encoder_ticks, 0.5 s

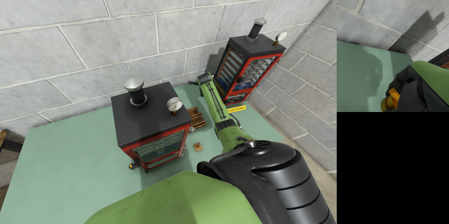R joints 25 31 80 -82 36, 560 -471 798, -10 -10 -99, 69 -73 0, 22, tips 14 27 124, 25 64 126, 6 65 125, -10 37 58. Torso joints 645. Base. Head -22 55. Camera 117 -27 1389, 53 -21 -82, -37 -93 0
2334,2402,2959,1115,2462,22,14,27,124,25,64,126,6,65,125,-10,37,58,645,0,0,2048,1802,2675

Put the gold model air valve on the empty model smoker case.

2300,2333,3117,1040,2394,8,18,56,114,22,48,120,5,52,120,-10,37,58,645,0,0,2048,1802,2675
